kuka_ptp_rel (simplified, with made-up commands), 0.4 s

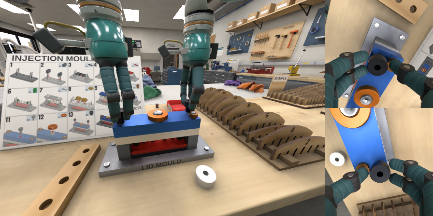R joints 93 35 -68 85 -90 94 -118, 478 -28 992, 0 1 -100, 99 12 0, 28, tips 0 -23 145, 12 22 147, -12 22 146. L joints 98 59 -80 115 -81 83 116, 396 130 993, 0 0 -100, 76 65 1, 28, tips 0 23 145, 12 -22 146, -12 -23 147. Torso joints 485. Base. Head 7 22. Camera 200 11 1080, 92 11 -37, 12 -99 0

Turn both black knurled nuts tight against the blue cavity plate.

R: PTP_REL {A1 -0.12, A2 0.03, A3 -0.04, A4 -0.03, A5 -0.23, A6 -0.33, A7 -45.30}
L: PTP_REL {A1 2.06, A2 0.17, A3 -2.68, A4 0.42, A5 0.57, A6 -1.63, A7 46.09}
L: GRIP(28.2)
